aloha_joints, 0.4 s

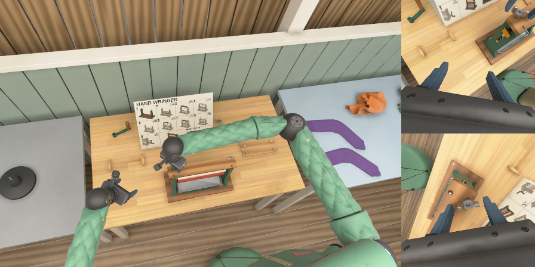R joints 93 -3 -93 88 -87 87 -39, 652 324 257, 0 -1 -100, 77 64 -1, 60. L joints 93 97 -95 120 -76 57 -30, 602 542 275, 38 -42 -83, -74 -67 0, 78. Torso joints 683. Base. Camera 222 437 1462, 42 -21 -89, -27 -96 10
[1.630, 1.694, -1.664, 2.099, -1.323, 1.001, -0.517, 0.71, 1.623, -0.045, -1.628, 1.532, -1.520, 1.512, -0.687, 0.54, 0.683, 0.000, 0.000, 0.000]

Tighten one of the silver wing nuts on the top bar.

[1.631, 1.694, -1.664, 2.099, -1.323, 1.001, -0.517, 0.71, 1.622, -0.045, -1.632, 1.534, -1.526, 1.505, -0.625, 0.54, 0.683, 0.000, 0.000, 0.000]
